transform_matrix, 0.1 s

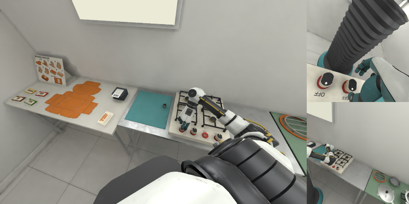R 267 -383 138, -1 1 -100, -53 85 1, 52, tips 15 13 124, 24 80 125, 6 80 125, -10 40 66, -21 39 59. Base. Head -26 49. Camera 54 -44 760, 60 -28 -75, -44 -90 -1
matrix: -0.848 -0.530 -0.006 0.267 -0.530 0.848 0.010 -0.383 -0.001 0.012 -1.000 0.138; gripper: 0.052; thumb: 0.015 0.013 0.124; index: 0.024 0.080 0.125; middle: 0.006 0.080 0.125; ring: -0.010 0.040 0.066; little: -0.021 0.039 0.059
base: 0.000 0.000 0.000
head: -0.451 0.851

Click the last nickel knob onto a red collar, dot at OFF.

matrix: -0.848 -0.530 -0.005 0.270 -0.530 0.848 0.011 -0.381 -0.002 0.012 -1.000 0.138; thumb: 0.015 0.012 0.124; little: -0.021 0.040 0.059
base: 0.027 0.011 -0.086
